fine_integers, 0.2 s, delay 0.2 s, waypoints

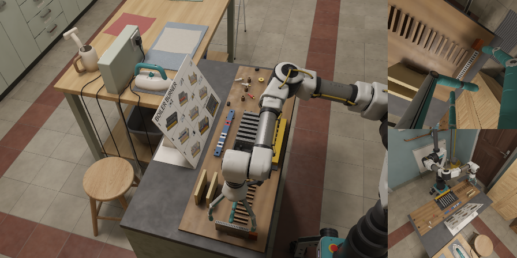R 546 134 90, 0 -1 -100, 12 99 -1, 133, tips 0 53 154, 72 41 199, -72 41 200. Base. Camera 486 730 1202, 19 -64 -74, -98 -20 -7
54633,13358,8986,-1895,-31329,105,13307,0,5310,15429,7211,4114,19925,-7153,4149,19957,0,0,0

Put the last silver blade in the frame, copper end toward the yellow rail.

54574,13280,7193,-1878,-31369,76,13326,0,5304,15449,7232,4133,19947,-7189,4131,19957,-11,-68,2
